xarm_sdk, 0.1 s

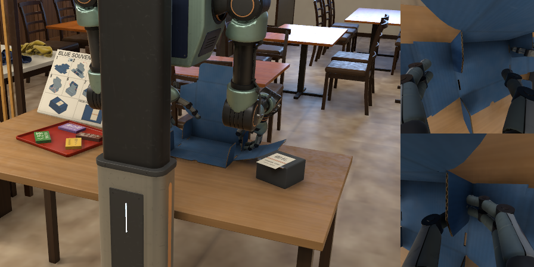R 499 -125 27, 29 40 -87, 12 -92 -38, 0, tips 0 -8 146, 12 6 143, -12 7 145. L 477 119 96, 27 -45 -85, -21 -89 40, 120, tips 0 69 146, 12 -68 146, -12 -68 147. Base. Camera -1281 -653 715, 88 35 -33, 38 -92 3
right.set_servo_cartesian([498.7, -124.9, 27.0, -156.2, -18.4, -0.3])
right.set_gripper_position(0)
right.move_thumb(0.0, -8.0, 145.5)
right.move_index(11.5, 6.4, 143.1)
right.move_middle(-11.5, 7.0, 145.4)
left.set_servo_cartesian([476.6, 119.3, 96.2, 154.6, -19.4, -4.1])
left.set_gripper_position(810)
left.move_thumb(0.0, 69.1, 145.5)
left.move_index(11.5, -67.9, 146.3)
left.move_middle(-11.5, -68.4, 146.6)
base.move(0.0, 0.0, 0.0)

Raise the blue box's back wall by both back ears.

right.set_servo_cartesian([499.4, -123.6, 18.1, -156.0, -17.4, 0.0])
right.set_gripper_position(3)
right.move_thumb(0.0, 20.9, 127.6)
right.move_index(11.5, -10.3, 136.4)
right.move_middle(-11.5, -12.6, 135.6)
left.set_servo_cartesian([476.1, 120.9, 99.7, 154.2, -21.9, -10.5])
left.set_gripper_position(813)
left.move_thumb(0.0, 68.9, 145.9)
left.move_index(11.5, -68.2, 146.1)
left.move_middle(-11.5, -68.4, 146.7)
